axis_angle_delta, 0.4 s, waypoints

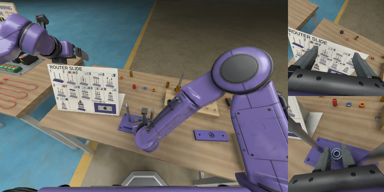R 422 24 81, 75 17 -64, 23 -97 0, 31. L 573 311 371, 71 5 -71, 7 -100 0, 94. Base. Head 0 50. Camera 127 0 636, 64 0 -77, 0 -100 0

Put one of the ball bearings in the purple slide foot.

right position: -0.1 -0.1 -2.1; rotation: 0.03 0.04 -1.00 0.9; gripper: 2.6
left position: 0.0 0.0 0.0
base: 0.0 0.0 0.0
